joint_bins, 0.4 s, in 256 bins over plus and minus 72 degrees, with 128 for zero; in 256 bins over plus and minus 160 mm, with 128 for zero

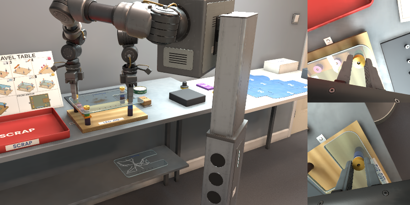R joints 90 -12 -108 109 -73 -7 168, 336 50 956, 1 1 -100, -67 74 0, 23. L joints 100 9 -132 80 -51 16 -170, 583 148 956, 0 0 -100, 45 -89 0, 25. Torso joints 840. Base. Camera -404 1159 1453, 45 -82 -36, -87 -49 2

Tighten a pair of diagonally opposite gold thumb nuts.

128 128 128 128 128 129 128 89 128 128 128 129 128 127 128 92 128 128 128 128
